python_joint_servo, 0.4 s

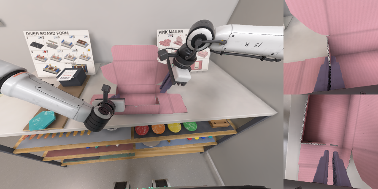R joints 109 41 -100 106 -83 73 -26, 493 -124 102, 22 19 -96, 97 -1 23, 10. L joints 108 24 -135 127 -161 77 129, 530 121 25, 86 -2 -51, -2 -100 0, 2. Torso joints 312. Base. Camera 150 -4 422, 70 -3 -72, -4 -100 0
right.servo_j([1.898, 0.724, -1.748, 1.853, -1.445, 1.272, -0.458])
right.gripper.move(0.010)
left.servo_j([1.883, 0.423, -2.360, 2.222, -2.804, 1.341, 2.245])
left.gripper.move(0.002)
torso.move(0.312)
base.move(0.000, 0.000, 0.000)

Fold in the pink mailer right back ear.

right.servo_j([1.788, 0.928, -1.727, 1.762, -1.475, 1.105, -0.785])
left.servo_j([1.869, 0.419, -2.367, 2.211, -2.813, 1.340, 2.252])
left.gripper.move(0.000)
